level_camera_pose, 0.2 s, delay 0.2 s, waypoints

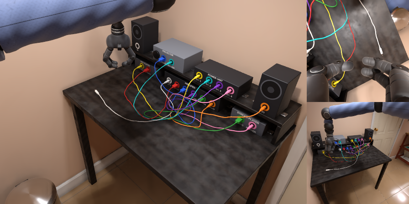R -161 622 1134, -2 100 5, -99 -2 -12, 19, tips 0 -22 159, 15 20 160, -15 20 160. Base. Camera 775, 1 60 80, 100 -1 0
R460656533498600505401498488019t500500500i500500500m500500500 B500500500

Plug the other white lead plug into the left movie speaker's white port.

R439666532496600505409499460019t500500499
